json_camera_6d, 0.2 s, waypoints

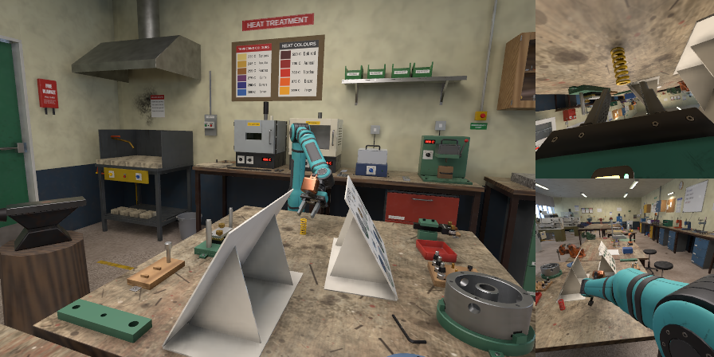R 163 150 1298, -45 67 -59, 84 11 -53, 51. Base. Camera 445, 2 -99 -17
{"arm": {"position": [0.163, 0.150, 1.298], "rotation": [0.294, 0.734, 0.613, 0.841, 0.106, -0.531], "gripper": 0.051}, "base": [0.000, 0.000, 0.000]}

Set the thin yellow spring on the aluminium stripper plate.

{"arm": {"position": [0.151, 0.185, 1.288], "rotation": [0.297, 0.730, 0.615, 0.838, 0.110, -0.535], "gripper": 0.051}, "base": [0.000, 0.000, -0.001]}
